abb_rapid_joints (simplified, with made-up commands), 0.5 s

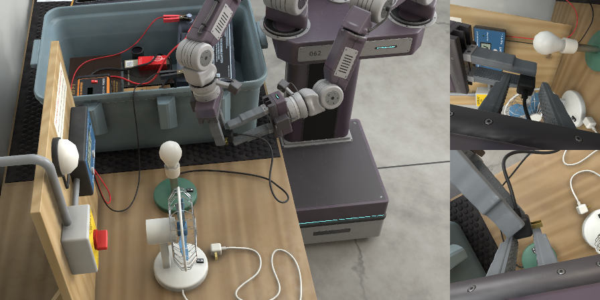R joints 38 43 76 12 66 60, 432 -418 867, 5 20 -98, 97 -24 0, 25. L joints -46 67 79 140 51 -74, 432 -383 875, 23 -96 -18, 5 20 -98, 46. Torso joints 566. Camera 1589 -517 2036, -69 6 -72, 11 99 -2
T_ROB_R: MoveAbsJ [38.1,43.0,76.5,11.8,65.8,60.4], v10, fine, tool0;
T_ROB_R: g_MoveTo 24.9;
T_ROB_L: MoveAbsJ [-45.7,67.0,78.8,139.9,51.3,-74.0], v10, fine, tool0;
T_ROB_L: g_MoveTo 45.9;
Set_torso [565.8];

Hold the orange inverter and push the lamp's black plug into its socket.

T_ROB_R: MoveAbsJ [38.1,43.0,76.5,11.9,65.9,60.3], v10, fine, tool0;
T_ROB_R: g_MoveTo 0.0;
T_ROB_L: MoveAbsJ [-46.3,67.3,78.0,141.0,50.3,-74.7], v10, fine, tool0;
T_ROB_L: g_MoveTo 5.9;
